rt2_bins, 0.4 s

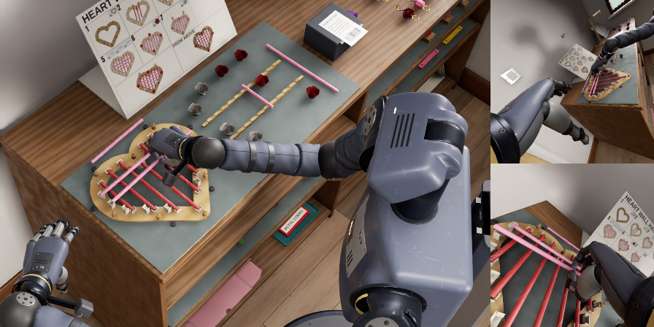R 567 -321 44, 19 -14 -97, 81 -54 24, 0, tips 18 38 105, 19 55 107, 6 45 63, -10 43 56, -22 42 51. L 660 70 247, -3 -40 -91, -5 91 -40, 96, tips 15 12 123, 21 -106 124, 4 -106 125, -13 -107 122, -28 -104 102. Camera 296 711 1621, 3 -56 -83, -99 -14 5

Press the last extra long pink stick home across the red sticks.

0 132 125 118 127 114 126 255 128 128 128 128 128 128 128 128 128 128 128 128 128 128 128 128 128 128 128 128 128 0 128 128 128 128 128 128 128 128 128 128 128 128 128 128 128
